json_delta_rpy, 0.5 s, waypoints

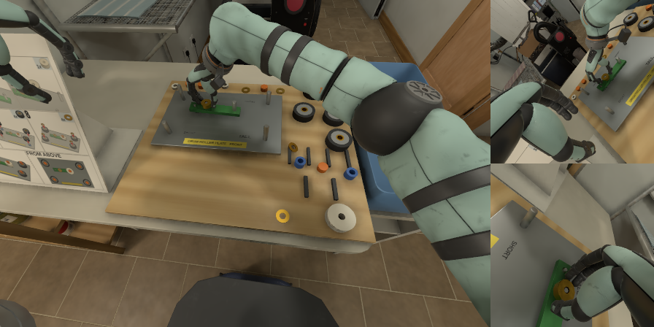R 604 177 58, 0 -1 -100, 31 95 -1, 32, tips 13 17 105, 17 61 105, 3 61 105. L 418 298 243, 0 0 -100, -98 17 0, 42, tips 12 -12 104, 17 -66 105, 3 -67 105. Base. Head 7 42. Camera 224 12 392, 51 9 -85, 12 -99 -4

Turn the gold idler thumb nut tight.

{"right": {"position": {"x": -0.6, "y": 0.5, "z": -1.3}, "rotation": {"roll": 0.4, "pitch": 0.0, "yaw": 17.8}, "thumb": {"thumb_x": -0.6, "thumb_y": 0.1, "thumb_z": 0.0}, "index": {"index_x": 0.2, "index_y": 0.8, "index_z": -0.1}, "middle": {"middle_x": 0.0, "middle_y": -0.2, "middle_z": -0.1}}, "left": {"position": {"x": -0.2, "y": -0.1, "z": 0.4}, "rotation": {"roll": -0.3, "pitch": -0.1, "yaw": 0.0}, "thumb": {"thumb_x": 0.1, "thumb_y": 0.2, "thumb_z": 0.0}, "index": {"index_x": 0.0, "index_y": 0.7, "index_z": -0.1}}, "base": {"forward": 0.1, "left": 0.0, "turn_left": 0.0}}
